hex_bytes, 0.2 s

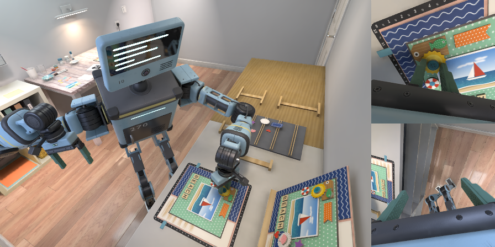R -453 573 505, 21 97 -13, -98 22 4, 110. L 112 789 508, 0 100 0, -85 0 -53, 28. Base. Camera 819, -4 63 77, 100 7 0

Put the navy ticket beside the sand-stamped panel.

8008008008008008000007F57F2719800800800BE2800800800
